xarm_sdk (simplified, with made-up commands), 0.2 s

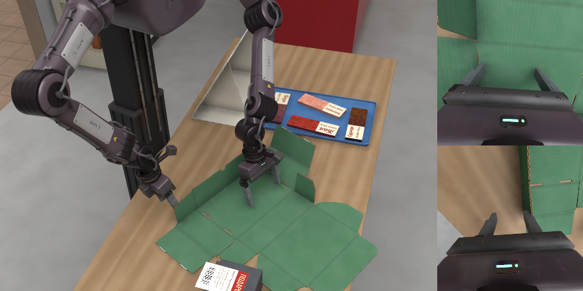R 203 -274 52, 21 21 -95, 95 -27 15, 58. L 408 -77 17, 25 -6 -97, -24 -97 0, 110. Base. Camera 909 -1051 1168, -42 62 -66, 85 52 -5
right.set_servo_cartesian([203.3, -273.8, 52.0, 171.1, -14.9, 76.5])
right.set_gripper_position(451)
left.set_servo_cartesian([407.7, -77.2, 16.9, -180.0, -15.1, -14.1])
left.set_gripper_position(849)
base.move(0.0, 0.0, 0.0)

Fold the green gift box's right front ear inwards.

right.set_servo_cartesian([240.5, -265.7, 50.3, 171.1, -14.8, 76.4])
right.set_gripper_position(537)
left.set_servo_cartesian([406.6, -77.3, 10.4, -179.9, -15.0, -14.1])
